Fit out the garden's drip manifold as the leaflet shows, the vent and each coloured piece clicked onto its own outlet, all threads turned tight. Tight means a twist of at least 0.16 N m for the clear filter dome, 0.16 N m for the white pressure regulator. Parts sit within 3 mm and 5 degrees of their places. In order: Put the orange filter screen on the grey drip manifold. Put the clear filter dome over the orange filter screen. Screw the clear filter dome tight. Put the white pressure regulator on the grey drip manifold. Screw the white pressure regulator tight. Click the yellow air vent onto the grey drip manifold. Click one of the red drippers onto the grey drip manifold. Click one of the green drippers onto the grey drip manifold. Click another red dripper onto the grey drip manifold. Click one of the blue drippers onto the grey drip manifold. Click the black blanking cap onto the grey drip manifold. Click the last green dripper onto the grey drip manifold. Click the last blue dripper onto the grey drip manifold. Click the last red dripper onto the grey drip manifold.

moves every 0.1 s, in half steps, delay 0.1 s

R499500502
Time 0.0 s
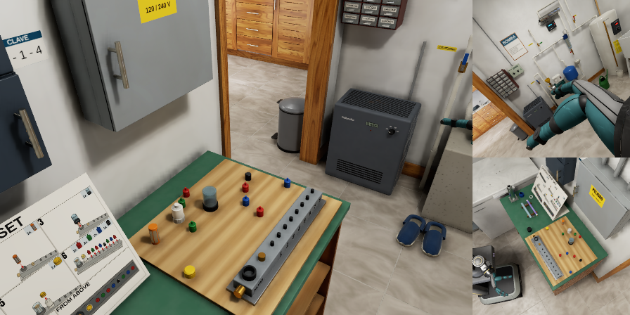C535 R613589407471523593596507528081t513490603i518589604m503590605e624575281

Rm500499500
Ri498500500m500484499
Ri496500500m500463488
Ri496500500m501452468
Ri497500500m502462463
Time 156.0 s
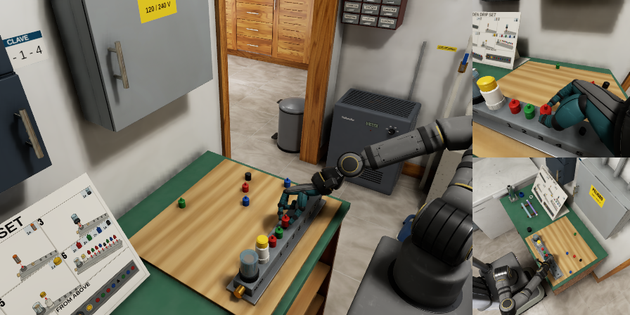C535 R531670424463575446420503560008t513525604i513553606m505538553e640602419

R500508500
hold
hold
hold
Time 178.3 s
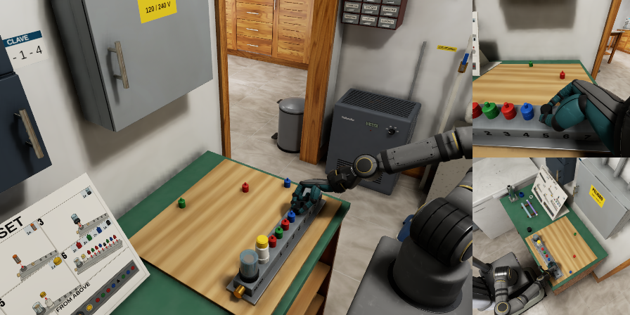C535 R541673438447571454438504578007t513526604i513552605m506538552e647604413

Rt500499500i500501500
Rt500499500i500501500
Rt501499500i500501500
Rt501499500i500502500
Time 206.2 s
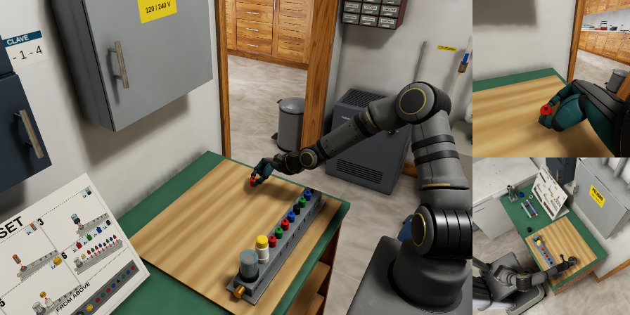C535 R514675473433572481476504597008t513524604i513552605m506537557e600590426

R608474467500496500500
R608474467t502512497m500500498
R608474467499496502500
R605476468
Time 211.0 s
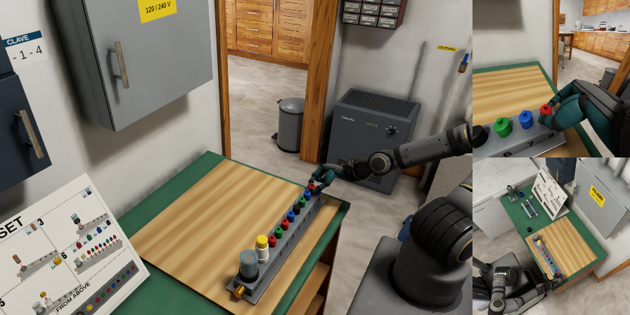C535 R555673460433571479473503596010t513523604i513553605m506538552e647596406

Rt501499500i500501500
Rt500495500i500505500m500500501
Rt500493500i500508500m500499505
Rt499495500i500506500
Rt499498500m500500505
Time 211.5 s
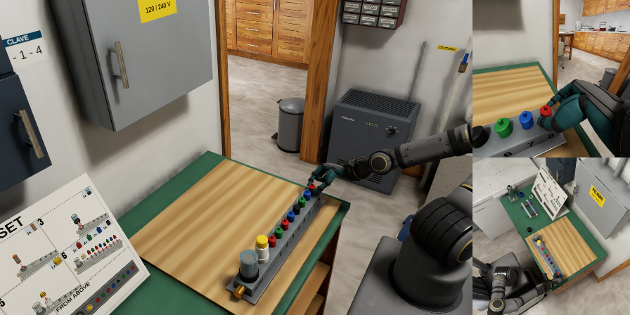C535 R556672460433571479473503596016t514519604i513558605m506537554e647596406

R498502499m499500505
Rt500501500m499500505
Rt500501500
Rm500500502
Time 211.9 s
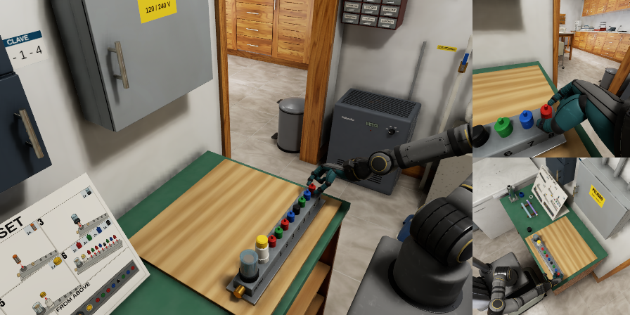C535 R556673460433571479473503596020t513517604i513561605m505537560e647596406

hold
hold
R499478502t500494500i500506500
R501456503500496500500t500489500i500511500
R504430506500488500500t500486500i500514500
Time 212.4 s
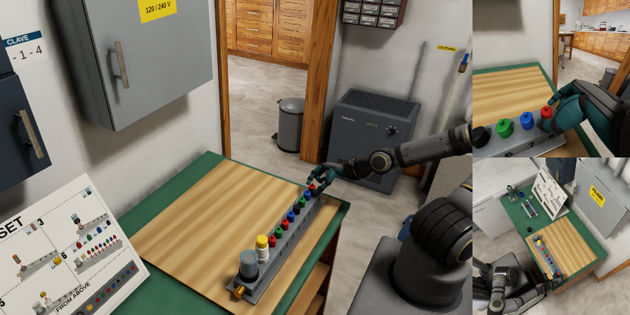C535 R556671460433572479473503596022t513515604i513564606m505537562e647596406

R511418511500478500500
R517424517500468500500
R521442519500460500500
R521458519500456500500
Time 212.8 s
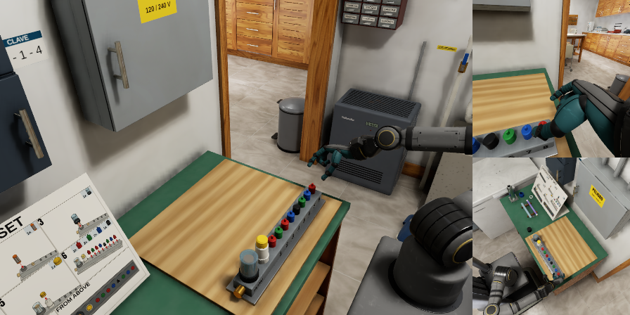C535 R558657462438572469459503591040t513503604i513576606m505537562e656606401

R521464519500456500500
R521466519500456500500e488558547
R520466521498456499500
R518466520498456499500
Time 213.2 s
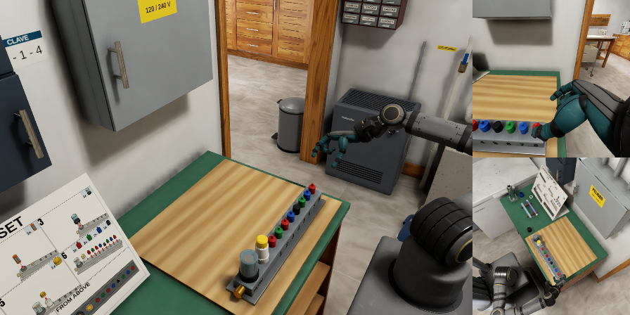C535 R563650465449572453435503576041t513503604i513576606m505537562e657620408

R519464518500456500500
R518466515500458500500
R516468515500462500500
R512476513500470500500
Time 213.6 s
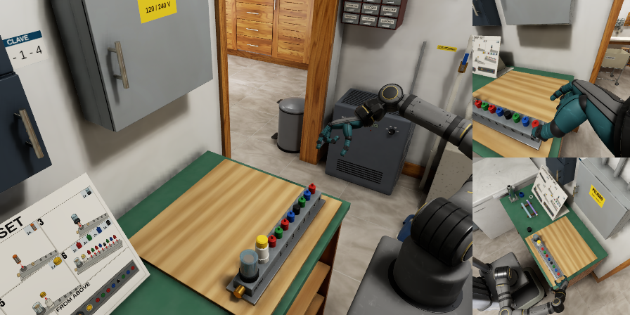C535 R567643468464572441416503555041t513503604i513576606m505537562e651623418

R509482510500480500500
R504490506500488500500
hold
hold
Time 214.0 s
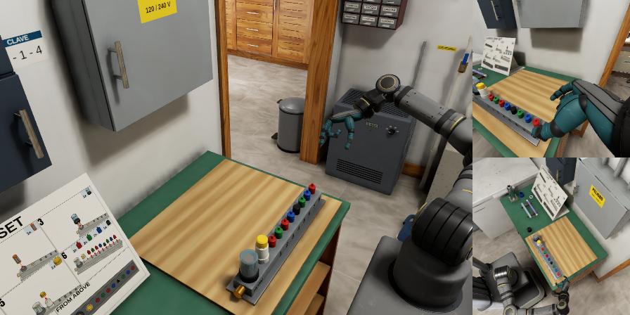C535 R569640469471572437410503544041t513503604i513576606m505537562e646623423

R498500499
hold
hold
hold
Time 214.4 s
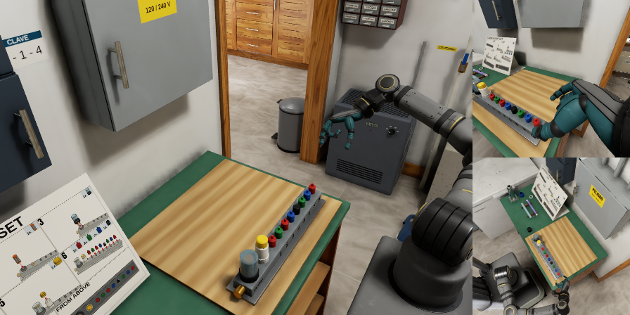C535 R569640469471572436410503543041t513503604i513576606m505537562e646623423

hold
hold
hold
hold
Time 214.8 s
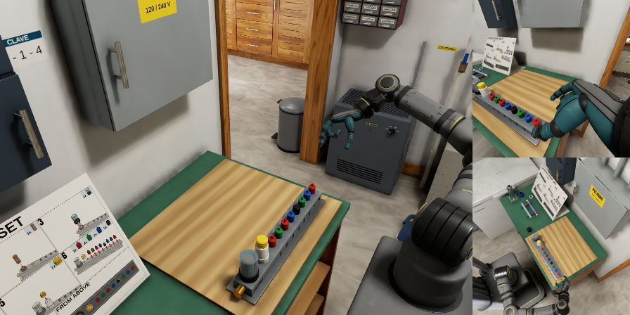C535 R569640469471572437410503544041t513503604i513576606m505537562e646623423

done
